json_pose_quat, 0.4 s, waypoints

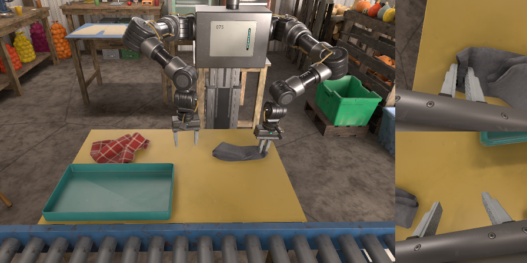R 527 -220 907, 0 0 -100, 12 -99 0, 71. L 486 122 835, 1 -11 -99, 12 -99 11, 15. Base. Camera 1460 -195 1572, -84 2 -55, 2 100 1
{"right": {"position": [0.527, -0.220, 0.907], "rotation": [0.002, 0.998, 0.059, 0.000], "gripper": 0.071}, "left": {"position": [0.486, 0.122, 0.835], "rotation": [0.057, 0.997, 0.061, 0.003], "gripper": 0.015}, "base": [0.000, 0.000, 0.000]}

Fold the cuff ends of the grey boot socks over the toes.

{"right": {"rotation": [-0.002, 0.998, 0.059, -0.002]}, "left": {"position": [0.487, 0.114, 0.832], "rotation": [0.057, 0.997, 0.056, 0.003], "gripper": 0.004}, "base": [0.000, 0.000, 0.001]}
